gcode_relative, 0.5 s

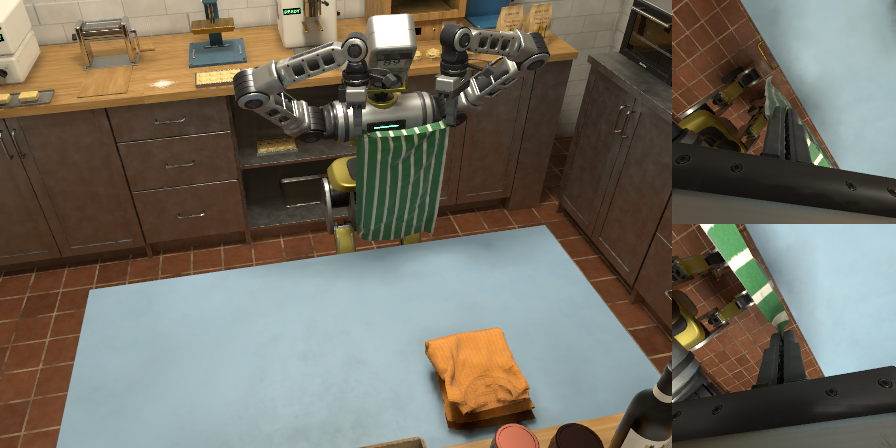R 301 -125 1208, 12 0 -99, 96 -25 12, 3. L 301 123 1208, 12 0 -99, 72 -69 9, 2. Base. Camera 1584 -397 1932, -78 12 -62, 18 98 -2

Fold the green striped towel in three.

T1 G91 G1 X9.8 Y0.4 Z-35.5 A0.0 B0.0 C0.0 S4.2
T2 G91 G1 X10.4 Y-0.5 Z-36.0 A0.0 B0.0 C0.0 S2.6
